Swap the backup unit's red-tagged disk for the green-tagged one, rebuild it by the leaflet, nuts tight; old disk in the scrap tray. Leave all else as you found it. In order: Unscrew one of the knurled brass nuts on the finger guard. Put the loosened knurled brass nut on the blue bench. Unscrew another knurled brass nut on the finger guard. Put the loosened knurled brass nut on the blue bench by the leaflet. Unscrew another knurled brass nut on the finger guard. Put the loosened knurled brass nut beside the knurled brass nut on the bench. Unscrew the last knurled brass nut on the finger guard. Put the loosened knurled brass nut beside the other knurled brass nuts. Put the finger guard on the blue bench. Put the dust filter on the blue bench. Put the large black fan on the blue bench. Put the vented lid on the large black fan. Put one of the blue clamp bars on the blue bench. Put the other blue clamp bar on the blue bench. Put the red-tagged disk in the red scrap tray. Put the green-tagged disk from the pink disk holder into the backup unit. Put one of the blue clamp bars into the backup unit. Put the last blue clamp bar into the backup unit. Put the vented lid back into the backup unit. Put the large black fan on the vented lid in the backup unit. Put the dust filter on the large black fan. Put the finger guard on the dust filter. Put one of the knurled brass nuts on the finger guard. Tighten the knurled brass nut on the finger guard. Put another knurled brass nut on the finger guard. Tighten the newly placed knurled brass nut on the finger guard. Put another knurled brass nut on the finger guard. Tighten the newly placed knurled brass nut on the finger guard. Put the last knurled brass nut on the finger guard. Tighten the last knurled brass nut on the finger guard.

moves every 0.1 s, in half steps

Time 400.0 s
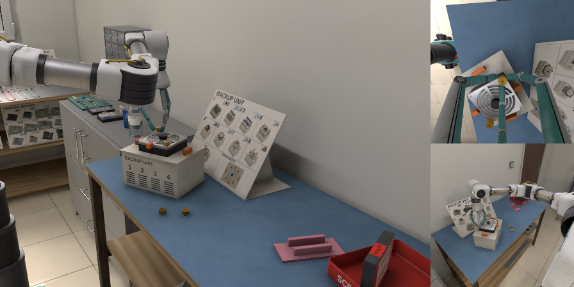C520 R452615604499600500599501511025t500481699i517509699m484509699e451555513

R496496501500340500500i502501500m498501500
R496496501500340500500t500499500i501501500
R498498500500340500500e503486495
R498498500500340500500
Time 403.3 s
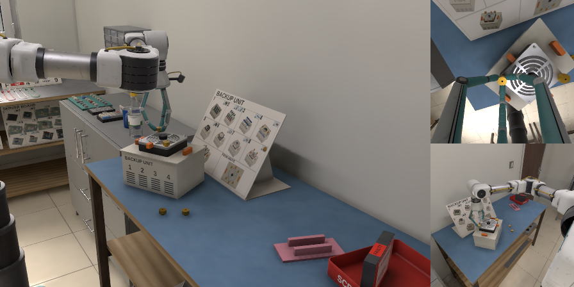C520 R452615604500600500461500408017t500485699i514507699m488508698e452547512

R496498501500658500500t500509497i487495495m510492496e500506500
R496498501500660500500t500510497i485494495m512492496
R496496501500660500500t500512496i484493494m514491494
R496496501500658500500t500513495i482492493m516489493
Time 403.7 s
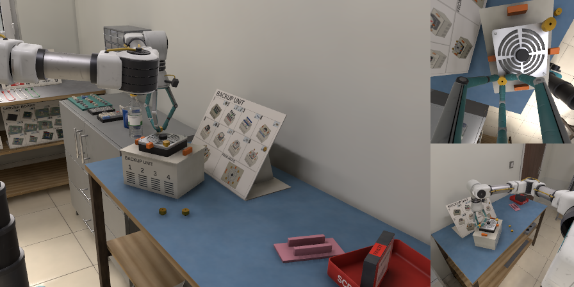C520 R452615604500600500404500472016t500485698i513507699m488507698e452548512

R496496501500658500500e499508502
R496498501500658500500t500512496
R496496501500660500500
R496496501500660500500e500506498
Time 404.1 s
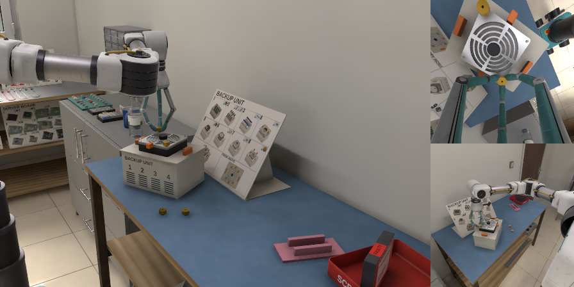C520 R452615604500600500418500557016t500486698i512507699m488507698e451550513

R498496500500660500500
R498496500500660500500
R498496500500660500500
R498496500500660500500
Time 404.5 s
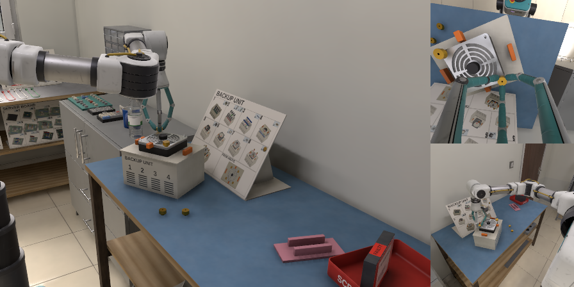C520 R452615604500600500493500600016t500486698i512507699m488507698e451551513

R498496500500660502500e499508496
R498496499500660500500i482493493
R496496499500660500500
R496496499500658500500
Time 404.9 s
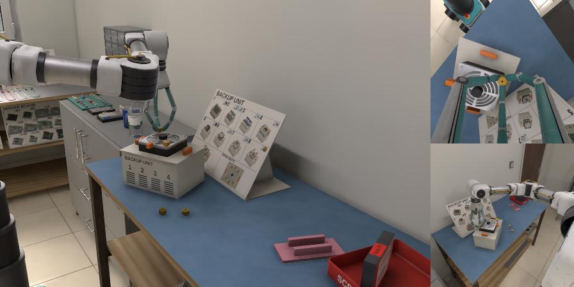C520 R452615604500600500574500568016t500486698i512507699m488507698e451553513

R496496499500658500500
R498496499500658500500e498516499
R496496499500660500500
R496496499500660500500e499508496
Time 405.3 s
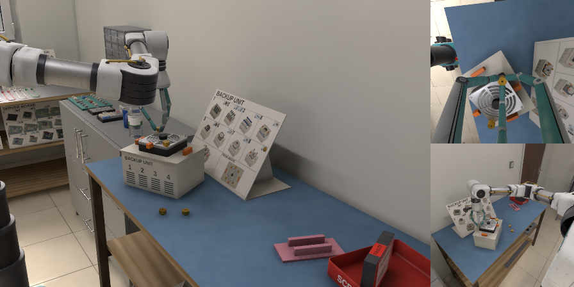C520 R452615604499600500599501485016t500486698i513507699m488507698e451556513

R496496499500660500500
R496496499500652500500
R496496499500610500500
R496496499500562500500i481494493
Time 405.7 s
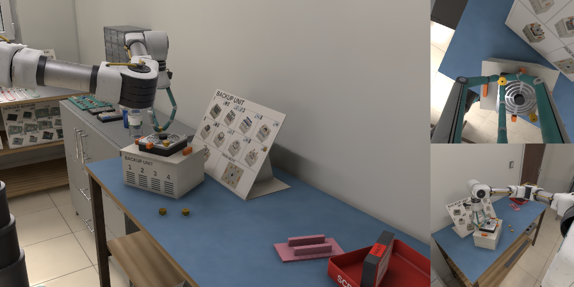C520 R452615604499600500555501417016t500486698i513507699m488507698e450558513

hold
hold
hold
hold
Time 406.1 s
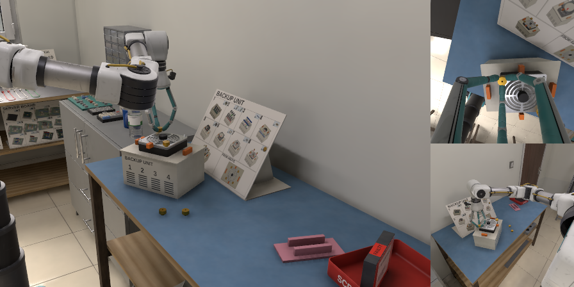C520 R452615604499600500546501411016t500486698i512507699m488507698e450558513

Rt500506498i491497497m509494497
R496496499500490498500t500501500i500500501m500500501
R496496499500448498500t500499500i501501500m499500500
R496498501500400500500t500499500m499501500
R496498501500362500500t500499499i501501499m498501499e503484497
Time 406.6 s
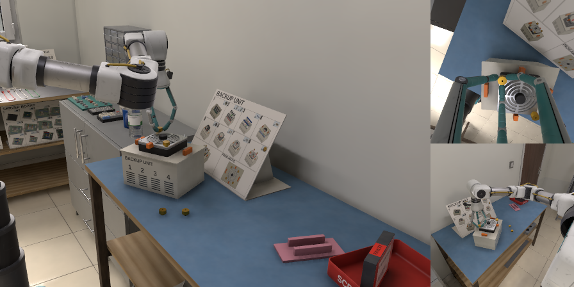C520 R452615604500600500565500424020t500483699i514509699m486507699e450558513

R499498502500346500500t500498500
R499496502500342500500t500499500i501500500m499501500
R496498501500342500500
R496498501500342500500t500499501i502501501m498501501e503484497
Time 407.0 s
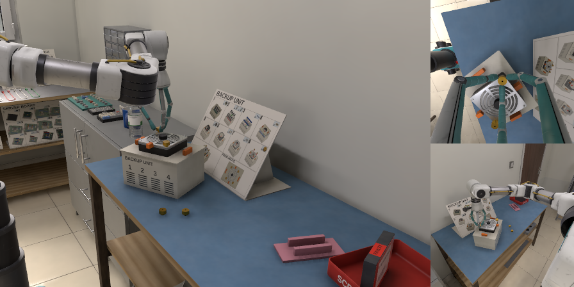C520 R452615604500600500599500489023t500482698i515509699m485509698e451555513

R496498501500340500500t500498501m498501501
R498496500500340500500t500498501i502501501
R498498500500340500500m499501500
R498498500500340500500t500499500m499501500e502486500
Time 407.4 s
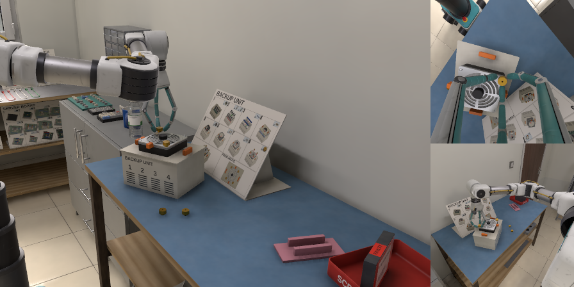C520 R452615604499600500571501571027t500480700i517510700m483510699e451553513

R496498501500340500500
R496496501500340498500
R496498501500340498500
R498498500500340500500
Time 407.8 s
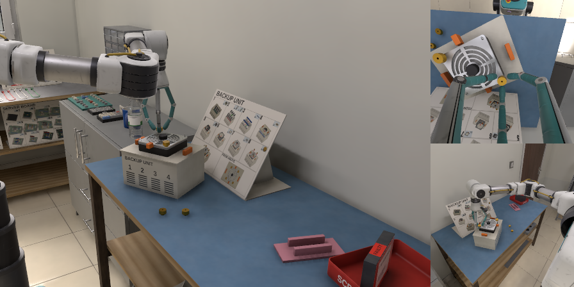C520 R452615604500600500477500597028t500479699i517510700m482510699e451551513

R498498500500342500500e501490498
R498498500500342500500
R496496501500342500500
R496498501500340500500e501490498
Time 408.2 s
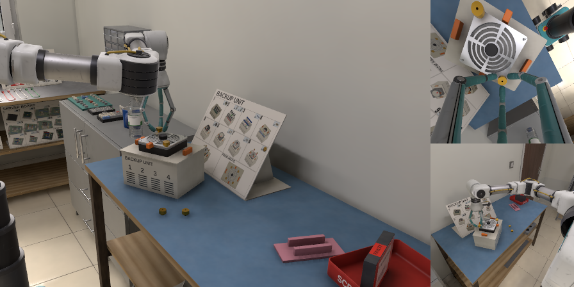C520 R452615604500600500410500544028t500479699i517510700m482510699e451549513

R496498501500340500500
R496498501500340500500
R498498499500340498500e502488491
R498498499502340500500
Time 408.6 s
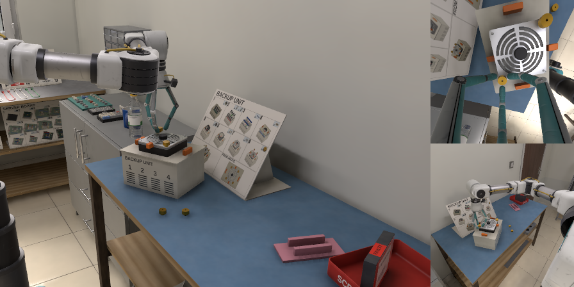C520 R452615604500600500410500457028t500479699i517510700m482510699e452548513

R498496500502340500500
R496496501500340500500
R496498501500348498500
R496498501500390498500
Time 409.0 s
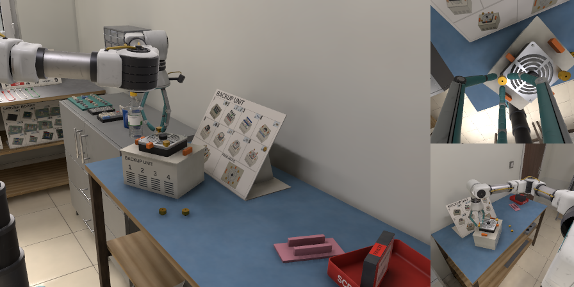C520 R452615604500600500467500406028t500479699i517510700m482510699e452547513

hold
R498498500500478500500
hold
hold
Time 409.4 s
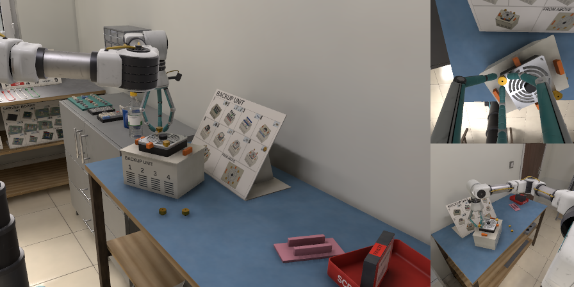C520 R452615604500600500503500400028t500479699i517510700m482510699e452547513

hold
Rt500505500i495497499m504498500
hold
R496498501500502500500t500505500i496498500m504498500
R496498501500510500500t500502499i496498499m503498499
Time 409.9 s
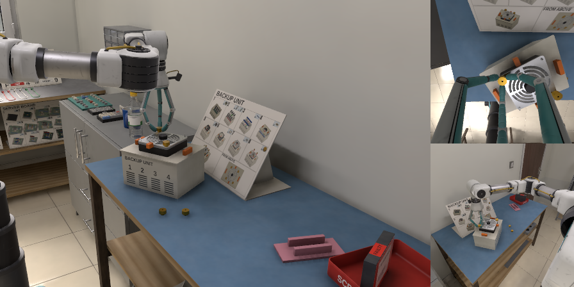C520 R452615604500600500503500400020t500484700i514508700m486509699e452547513

R496498501500548500500t500507497i489494496m510494496e501494496
R496498501500590500500t500511496i484491493m515491494
R498496500500624500500t500512496i483491493
R498496500500638500500i482491493m514491494
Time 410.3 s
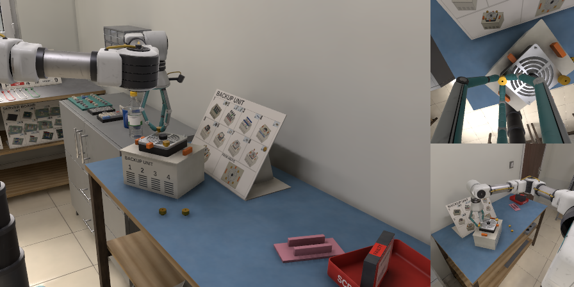C520 R452615604500600500465500406016t500486698i513507699m488507699e452546513

R498496500500644500500i483491493
R496496501500646500500t500513496i481490492m516491494
R496496501500646500500t500515495i478488491m519490492e500506498
R496496501500646500500t500517494i476487489m521489491
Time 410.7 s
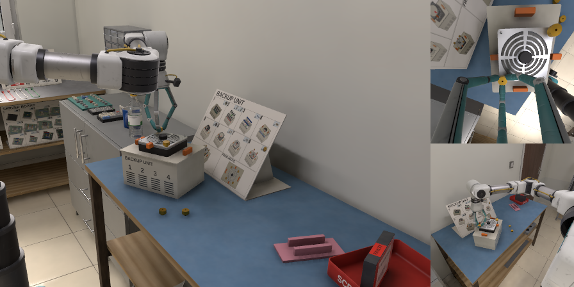C520 R452615604500600500412500452016t500486698i513507699m488507699e452548513

R496496501500646500500t500513495i479489491m517491493
R496496499500646500500t500511496i482491492m514492494
R496496499500646500500i483492493m513493495e500506498
R496496501500646500500
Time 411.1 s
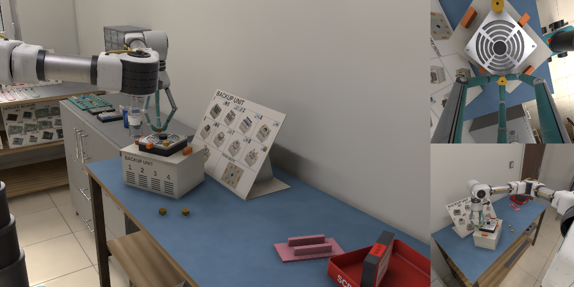C520 R453615604500600500405500531016t500486698i513507699m488507698e452549513

R496496501500646500500t500512496i482491493m514492494
R496498501500646500500t500514495i479490491m517490493
R496498501500646500500t500516494i476489490m519489492
R496496501500646500500t500517494i475489489m520488491e499508502
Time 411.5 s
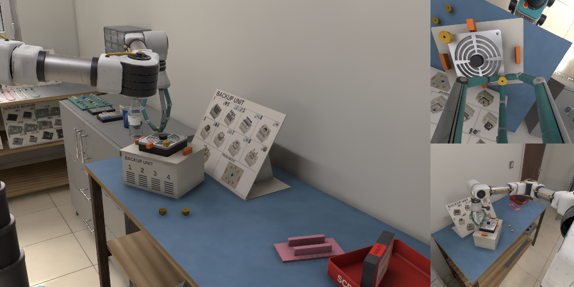C520 R453615604500600500467500594015t500486698i513506699m489507698e451551513

R494496501500646500500
R494496501500646500500m519487491
R497498503500646500500i474492489m518484491
R499498502500642500500i474496490m516481491e499508496
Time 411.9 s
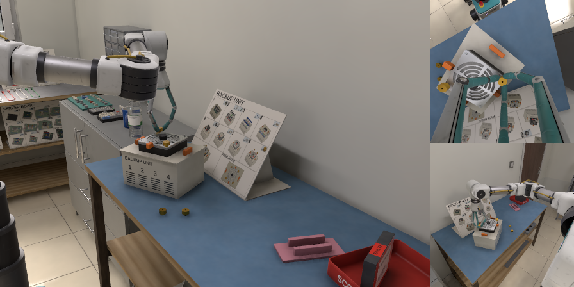C520 R452615604500600499546501589015t500487698i513501698m491511698e451553513

R499496502500628500500i473498491m515479491
R498496500500610500500i473499491m514478491
R498496500500598500500i472500491m514477491
R498496500502588500500
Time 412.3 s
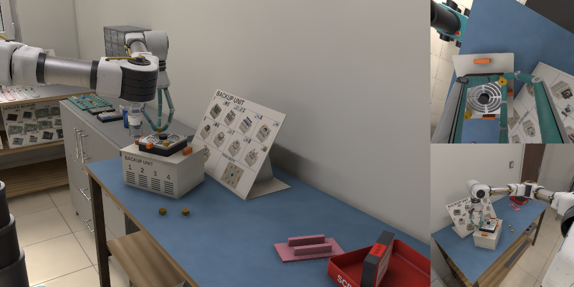C520 R452615604499600499588501547015t500487698i513501698m491511698e451554514

R498496500502572500500i472502491m513476491
R498496500500552500500t501515495i472503491m512475491
R498496500500538500500t501515495i472504491m511474491
R498498500500500500500
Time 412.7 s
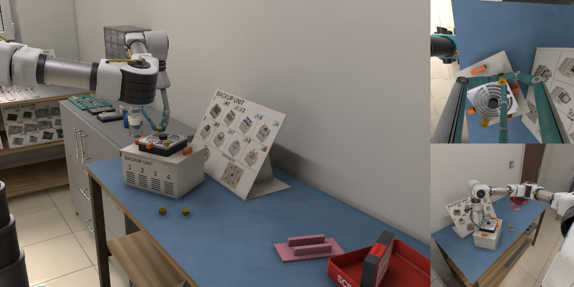C520 R452615604499600500600501508014t500487698i513502698m490511698e451555514

hold
hold
hold
hold
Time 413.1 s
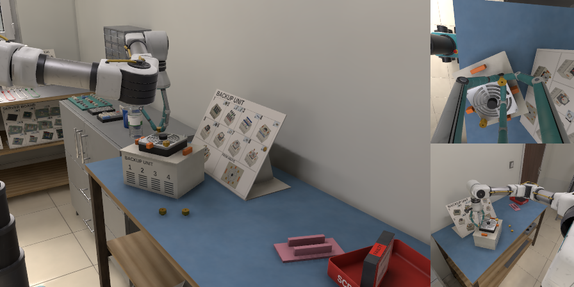C520 R452615605499600500599501513014t500487698i512503698m489510698e451555513

Rt501514495i475500491m514478491
Rt500507498i489499497m507490497
Rt500499500i500501500m499500500
Ri500501500m499500500
R496494501t500499500i500502500m498500500
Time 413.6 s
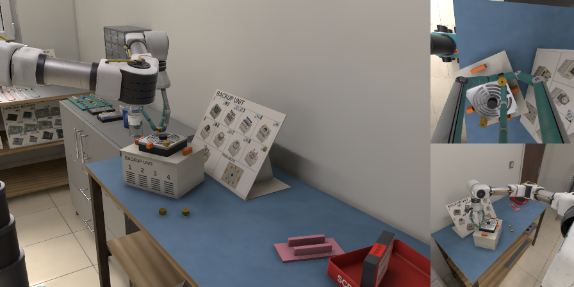C520 R452615604499600500599501513018t500485698i515502699m488511699e451555513

R496480501t500498500i500502500m498500500
R496462499t500497500i502503500m497501500
R497448495500496500500t500494500i506507500m494502500
R499448488500492500500i506507500m494501500
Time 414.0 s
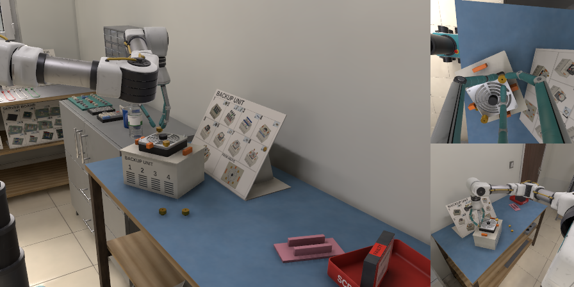C520 R452612604499600500599501513023t500482698i516505699m485512699e451553513

R500460469500480500500t500496501i503505501m496500501
R505472449500468500500m498499501
R508482419500452500500i500501500
R510490396500438500500
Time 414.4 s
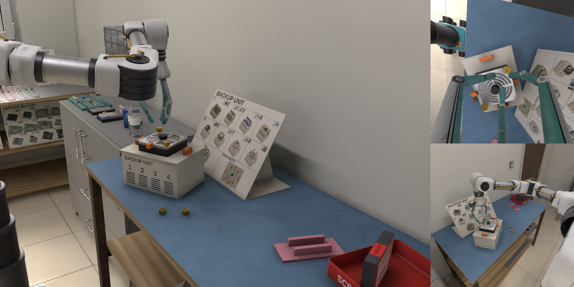C520 R453606597499600501596501528034t500477699i521511700m480512700e452551507

R513494375500424498500e495490377
R516496362500416498500
R516498353498410500500
R516498353498408500500
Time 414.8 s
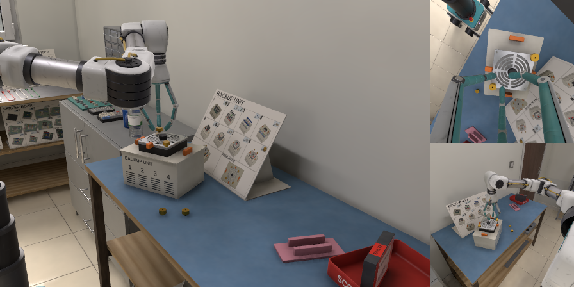C520 R456605576500600501574499567034t500477699i521512699m480512700e450550485

R516500362498412500500
R513500373498420500500
R511508392498432500500
R509520407498442500500
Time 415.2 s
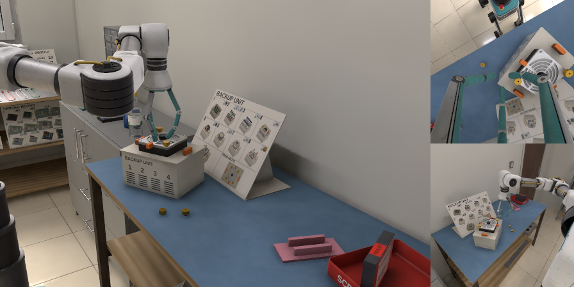C520 R459606554500600501536500593034t500477699i521512699m480512700e444548465

R508542426498452500500
R505560441500462500500
R504584451500468498500
R504602458500474498500
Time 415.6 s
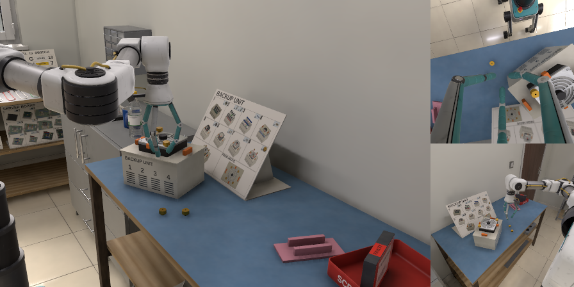C520 R461615543499600500513500599034t500477699i521512699m480512700e438550454

R502616460500474498500e471522460
R502622460500476500500e475518467
R501612465500478500500
R500596469500482498500
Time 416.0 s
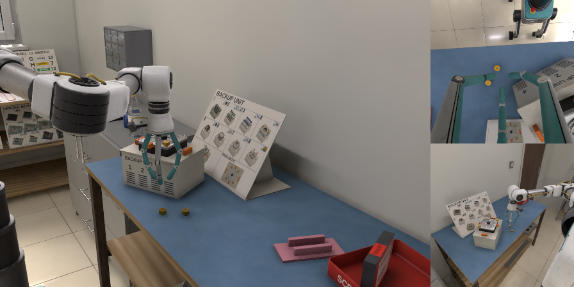C520 R461634536499600500499500600034t500477699i521512699m480512700e435553449

R500572477500486498500
R500552484500490498500
R499532488500492500500
R498518492
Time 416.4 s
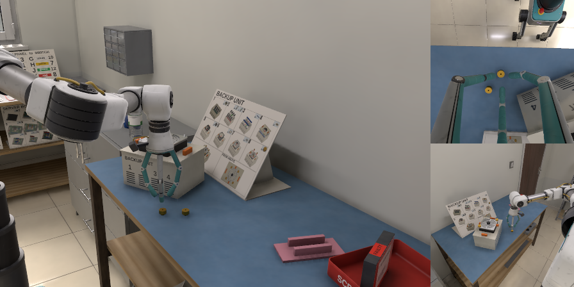C520 R462645533499600500492500600034t500477699i521512699m480512700e433556448

hold
R498502500
hold
hold
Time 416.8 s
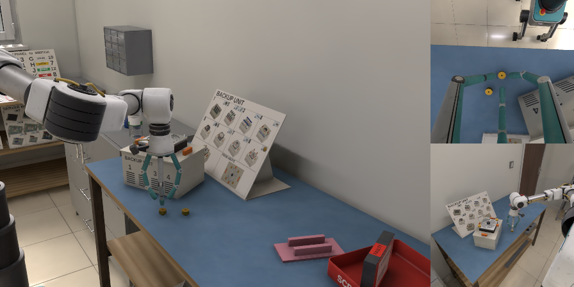C520 R462646532499600500491500600034t500477699i521512699m480512700e433556448

hold
hold
hold
R496496501
R497496503
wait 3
R498506499
